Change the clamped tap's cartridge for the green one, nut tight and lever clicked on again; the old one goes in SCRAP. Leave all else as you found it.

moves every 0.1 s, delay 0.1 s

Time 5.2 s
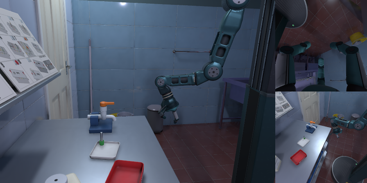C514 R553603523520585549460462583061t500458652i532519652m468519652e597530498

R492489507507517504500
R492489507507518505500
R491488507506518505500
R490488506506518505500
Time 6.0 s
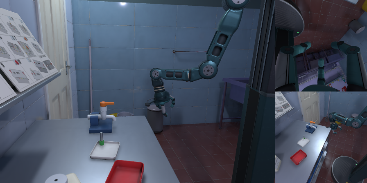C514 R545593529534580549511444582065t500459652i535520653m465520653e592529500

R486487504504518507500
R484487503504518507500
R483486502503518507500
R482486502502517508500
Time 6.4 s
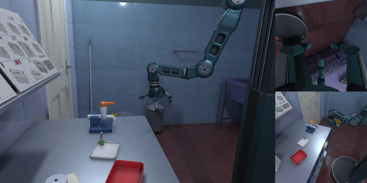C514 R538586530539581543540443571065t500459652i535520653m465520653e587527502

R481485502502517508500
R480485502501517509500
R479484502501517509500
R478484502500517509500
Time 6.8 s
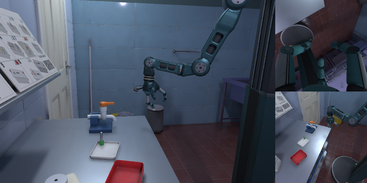C514 R531581530539585536561447559065t500459652i535520653m465520653e583526503

R477483501500517509500
R476482501499517510500
R475481501499517510500
R474480502498516510500
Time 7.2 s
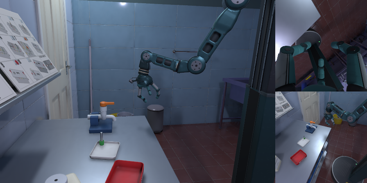C514 R521574531535590526580457542065t500459652i535520653m465520653e578524505

R473478502498516511500
R473477502497516511500
R472476502497515511500
R471475502496515512500
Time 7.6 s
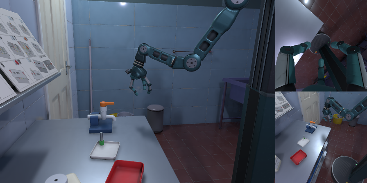C514 R509565531525596515593472523065t500459652i535520653m465520653e573520507

R470474501496515512500
R470472502495514512500
R472473502495512511500
R476475502496511511500
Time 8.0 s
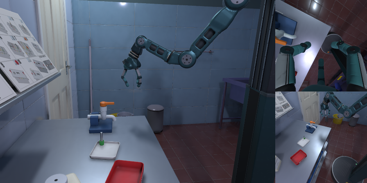C514 R495552532509600504600491502065t500459652i535520653m465520653e566516510

R481480501497508508500
R487486501498506506500
R493493501
hold
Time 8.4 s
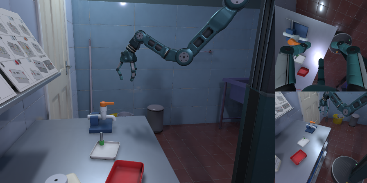C514 R489546532500600500600500493065t500459652i535520653m465520653e564514511

hold
R500500500
B505500504
B518500515
B534501529
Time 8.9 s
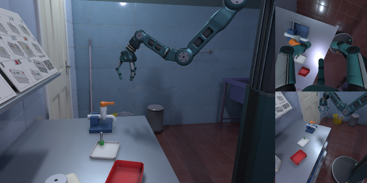C514 R488546531500600500600500493065t500459652i535520653m465520653e561514511

R495503499 B547502540
B553502544
B551502541
R499500499500500500500 B540501533
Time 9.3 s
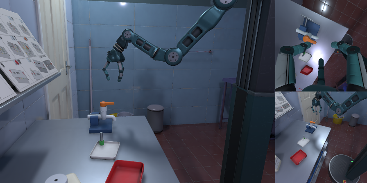C514 R464546516500600500600500505065t500459652i535520653m465520653e539514503

R505497499 B524501520
hold
R509495502
hold
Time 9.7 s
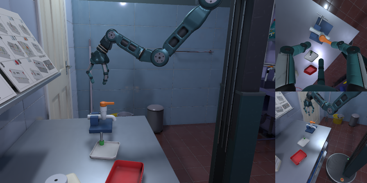C514 R454546508501600500600499510065t500459652i535520653m465520653e532514501

hold
hold
hold
hold
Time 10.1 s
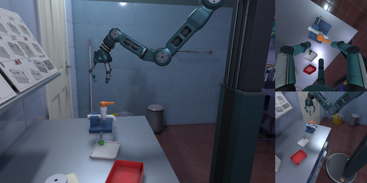C514 R455546509500600500600500509065t500459652i535520653m465520653e533514501

hold
hold
hold
R499501500
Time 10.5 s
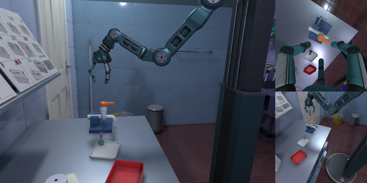C514 R455546509500600500600500510065t500459652i535520653m465520653e533514501

R498505500e500504500
R499512500e500512500
R501520500e500520500
R501525500e501524500
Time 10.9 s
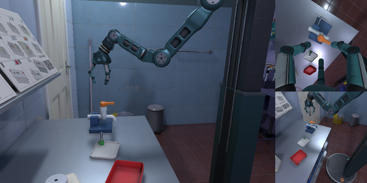C514 R455548509500600500600500510065t500459652i535520653m465520653e533516501

R500527500e501524500
R500526500e501523500
R500521500e500522500
R500512500e498518500
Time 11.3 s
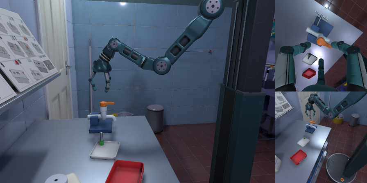C514 R455559509500600500600500510065t500459652i535520653m465520653e533526501

hold
hold
hold
hold
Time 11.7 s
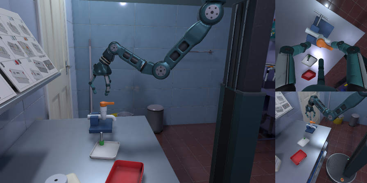C514 R455562509500600500600500509065t500459652i535520653m465520653e533530501

hold
R500506499500499500500t500505500i496497500m504497500
R500512498500498500500
R500517498500498500500t500505500i496497500m504497500
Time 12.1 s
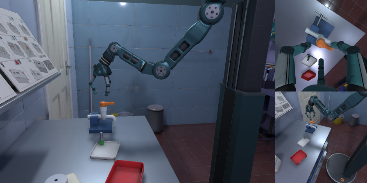C514 R455564508500600500599500511059t500462652i533519653m467519653e533531501

R500519498500498500500t500505500i496498500m504498500
R500519499500498500500t500504499i495497498m506497498
R500517499500498500500t500514496i482490494m518490494
R500516499t500502499i497498499m503498499
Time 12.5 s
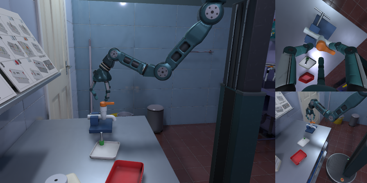C514 R455572508500600500599500514042t500469651i525515651m475514651e535532501

R500514500t500509498i489494497m511494497
R500512500t500494502i508505503m491505503
R500510500t500495502
R500507500i510506503m490506503
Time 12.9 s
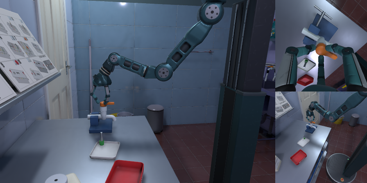C514 R455577508500600500599500514041t500470651i524514651m475514651e536533500

Ri505503501m495503501
Ri502501501m499501501
Rt500502500i498499500m502499500
Rt500505500i496498500m504498500
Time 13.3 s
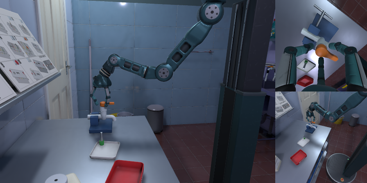C514 R455578508500600500599500514049t500468652i529517653m471517653e536533500

Ri495497500m505497500
Rt500504500
Rt500504500i496498500m504498500
Rt500504500i496497500m504497500
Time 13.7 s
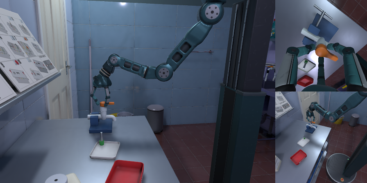C514 R455578508500600500599500514038t500474652i524514653m476514653e536533500

Rt500504500i496497500m504497500
Rt500502500i496497500m504497500
Rt500506498i492496497m508495497
Rt500518491i478487487m522487487
Rt500528484i466480475m534480475
Rt500530482i464479472m536479472
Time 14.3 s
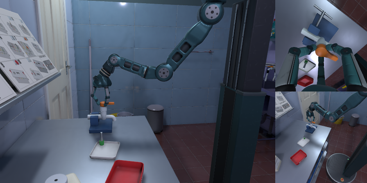C514 R455578508500600500599500514031t500477652i521512652m479512653e536533500

Rt500529483
R501499500t500528484
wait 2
R501495500
R501490500
R501486500
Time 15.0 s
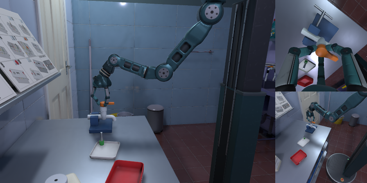C514 R455578508501600500599499514029t500478651i520512652m480512652e536533500

R501485500
R501484499
R502482497500499500500
R511488488500496500500
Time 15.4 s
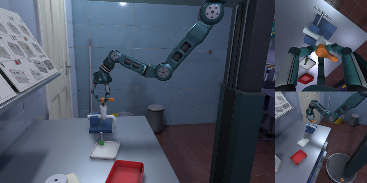C514 R455571507500600500599500514029t500478651i520511651m480511652e535532500

R521496478500493500500
R531503469500490499500
R536506464500488499500
R537511462500487500500
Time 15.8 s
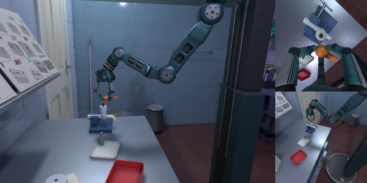C514 R463569500500600500597500523029t500478651i520511651m480511652e541536497

R535517464500487500500
R530528470499489499500
R524539477499491499500
R515548486499494499500
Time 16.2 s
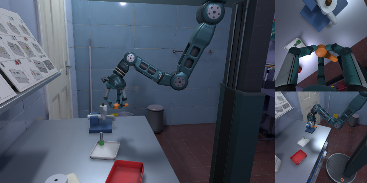C514 R477576485500600500592500540029t500478651i520511651m480511652e555543493

R507551493500496500500
R502549498500498500500
R501544499500498500500
R500534500
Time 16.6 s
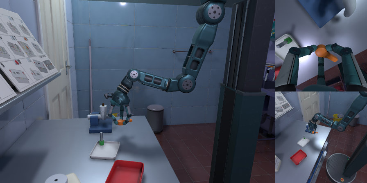C514 R481597481501600500589499546029t500478651i520511651m480511652e562545492

R500525500500499501500
R500517501
R500512501t500522489i472484482m528484482
R500506500t500508497i490494496m510494496
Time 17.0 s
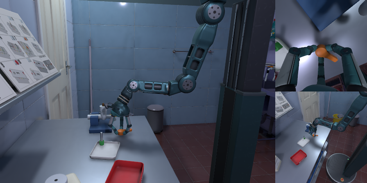C514 R481609481500600500588499548029t500478651i520511651m480511652e562546492

Rt500499500i500500501m500500501
Rt500499500i501500500m499500500
Rt500499499i501501499m499501499
Rt500498499i501501499m499501499
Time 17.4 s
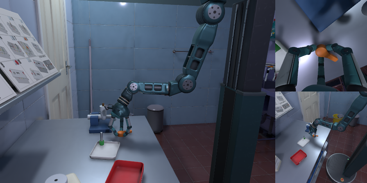C514 R481610481500600500588500547034t500475652i522513652m478513652e562546492

Rt500495500i504503500m495503500
Rt500493501i506503500m494503500
Rt500495501i504503500
Ri502501500m498501500
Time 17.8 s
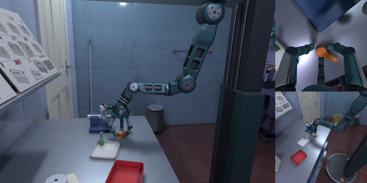C514 R481610481500600500588500547044t500470652i526515652m474515652e563546492

hold
hold
R500494500t500496501i503502501m497502501
R500488500
R500479500500501499500t500497500
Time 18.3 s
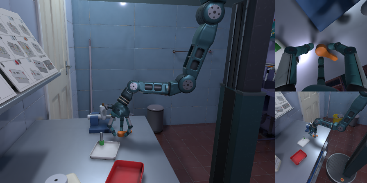C514 R481608481500600500588500548049t500467652i528516652m471517652e563546492

R500471500500502499500
R499461500500502499500
R499455501500503499500
R495451504501504498500
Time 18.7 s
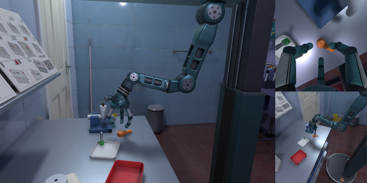C514 R481592481501600500590499545053t500465652i530517653m470518653e562545492

R491452508501505498500
R482457517501507497500
R475466525501510495500
R468477531501512494500
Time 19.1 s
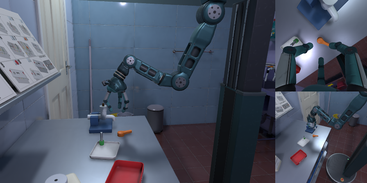C514 R476576486504600501593496537053t500465652i530517653m470518653e554543492

R464487535501514494500
R464494536502514494500
R466498534502514495500
R472506527502511497500
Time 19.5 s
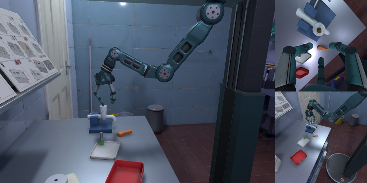C514 R460571502515599501598485516053t500465652i530517653m470518653e532530498

R479515520502508498500m501500500
R489523511501505499500
R496526505501503500500
R499522501
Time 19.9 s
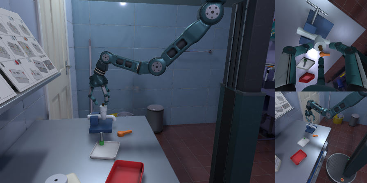C514 R455578508518598501598482507053t500465652i530517653m470517653e527525500

R500514499500501500500
R500507499
hold
hold
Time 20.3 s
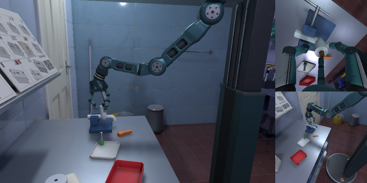C514 R455583508518598501598482506053t500465652i530517653m470517653e527526500

hold
Rt500502501i497498500m503498500
R500499500t500508501i492495500m508495500
R500499500501491501500t500512500i489494500m510494500
R500499500501478500500t500505498i494497498m506497498
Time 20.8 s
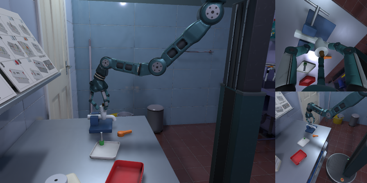C514 R455583508517599502598483510039t500472653i524514653m476514653e527526500

R501500499500462500500t500513495i483490492m517490492
R501500499500450500500t500524488i470483481m530483481
R501500499500444500500t500531483i463479473m537479473
R501499499500442499500m536479474
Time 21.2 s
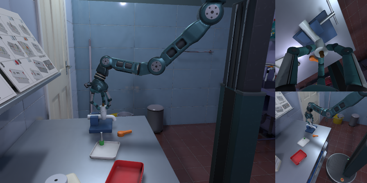C514 R455583508512598513572482567033t500475651i522513652m479512652e526524502

R501499499500442499500t500529484
R501499500500442500500
R501498500500443500500
R501498500500443499500
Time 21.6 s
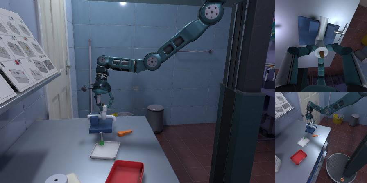C514 R455583508499598518499482598033t500475651i522513652m479512652e520518504

R501499500500442499500
R501499501500443500500
R501499501501443500500
R500499501501443500500
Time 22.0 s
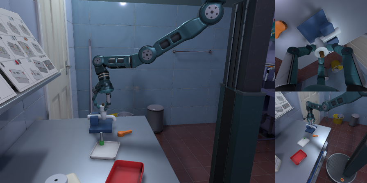C514 R455583508487598511427482566033t500475651i522513652m479512652e514509503

R500499501501442500500
R500499501501442500500
R500499501501443500500
R499499501500443500500
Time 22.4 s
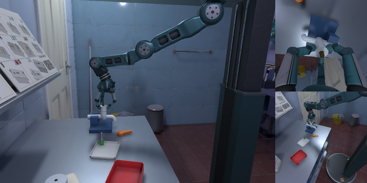C514 R455583508483598500402483500033t500475651i522513652m479512652e511505502

R499499501500443501500
R499499500501442501500
R499499500501442501500
R499499500500442500500
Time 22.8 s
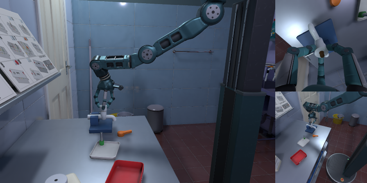C514 R455583508490599486441483421033t500475651i522513652m479512652e515512498

R499499500500443501500
R499499500500443501500
R499499500500443501500
R499500499500442500500
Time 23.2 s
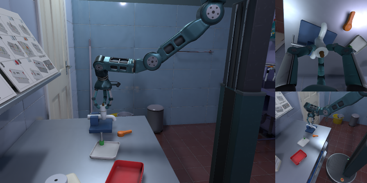C514 R455583508502599483507483402033t500475651i522513652m479512652e520519497

R499500499500442500500
R499500499499444500500
R499500499499450500500
R500500499499458501500
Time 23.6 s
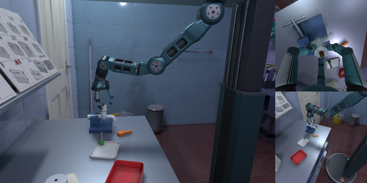C514 R455583508514598490576483438033t500475651i522513652m479512652e525524497

R500500500499470500500
R500500500499481500500t500522490i471483482m528484482
R500500500500490500500t500508498i489494496m511494496
R500500500500496500500t500499500i500500501m500500501
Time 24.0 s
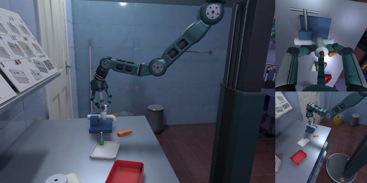C514 R455583508516599496594483471033t500475651i522513652m479512652e527526499

R500500500499502499500t500499500i501501500m499500500
R500501501499508499500t500499499i501501499m499501499
R500501501500519499500t500499499i501501499m499501499
R500500501500531500500t500494500i505503500m494503500
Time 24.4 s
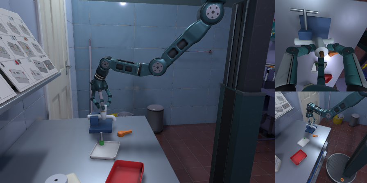C514 R455583508516598493591483461039t500472651i524514652m476514652e527526499

R501500500500543500500t500492501i506504500m493504500
R502500500500551500500t500495501m495503500
R501500500500555500500i502501500
R500500501500556500500
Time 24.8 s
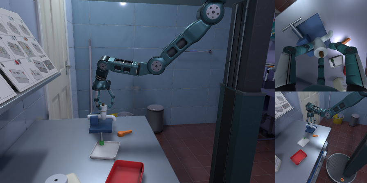C514 R455583508509598485554483417052t500466652i529517652m471517652e525524497

R500500500500556500500
R501500500500556500500
R501499500500556500500
R501499500500556500500
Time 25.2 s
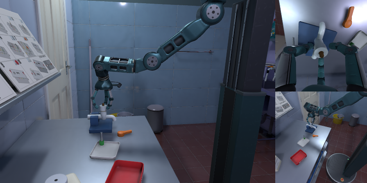C514 R455583508496598483478482404052t500466652i529517652m470517652e520518497

R501499499500556500500
R500500499500556499500
R500500500500556500500
R500499500500556500500
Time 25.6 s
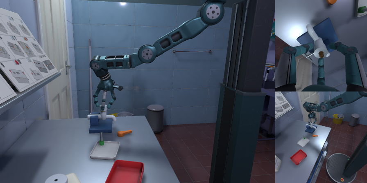C514 R455583508485598491415483450052t500466652i529517652m470517652e514510498

R501500499500557500500
R500499499500557500500
R500500500499556500500
R499500500499556500500
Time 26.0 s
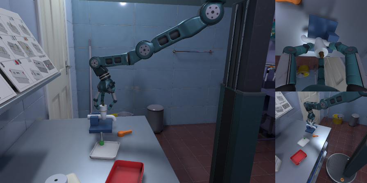C514 R455583507483598506405482527052t500466652i529517652m470517652e511505501

R499500500500556500500
R500500499500556500500
R500500499500556501500
R500500500499556501500
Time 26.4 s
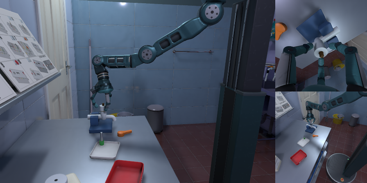C514 R455583507493598517463482591052t500466652i529517652m470517652e517513504

R499500501499556500500
R499500501500556500500
R499501500500556500500
R499501500500556500500
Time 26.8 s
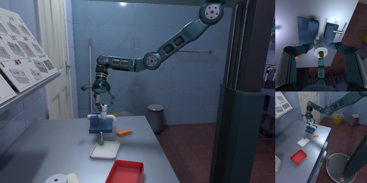C514 R455583508506598517531482593052t500466652i529517652m470517652e521519504

R499500500500556500500
R500500500500555501500
R500500501500549501500
R500500501500540500500
